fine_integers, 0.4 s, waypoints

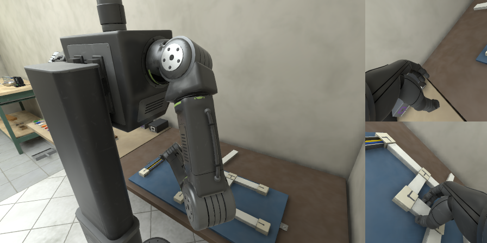R 241 -73 14, 0 2 -100, 100 0 0, 25, tips 14 18 105, 20 56 105, 6 56 105, -9 36 47, -18 35 43. L 358 320 141, 0 0 -100, -97 26 0, 50, tips 13 -8 104, 20 -70 105, 6 -70 105, -8 -34 55, -18 -33 50. Base. Camera -282 -465 580, 72 56 -42, 60 -80 -5
24097,-7253,1355,-22120,-22115,-136,2514,1398,1835,10475,2041,5630,10548,600,5589,10510,-862,3568,4717,-1848,3546,4295,35810,32043,14067,-19144,24901,-10,4995,1257,-756,10444,2014,-7005,10490,555,-7018,10480,-805,-3367,5518,-1810,-3306,5012,0,0,0

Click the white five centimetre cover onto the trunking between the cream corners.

24010,-7228,2295,-22075,-22125,-76,3252,1348,1300,10473,2076,6282,10547,610,6259,10518,-872,3587,4713,-1833,3449,4394,35875,32044,14091,-19145,24904,4,5051,1274,-783,10438,2012,-7022,10490,550,-7062,10473,-807,-3382,5525,-1795,-3308,5022,-6,5,-1
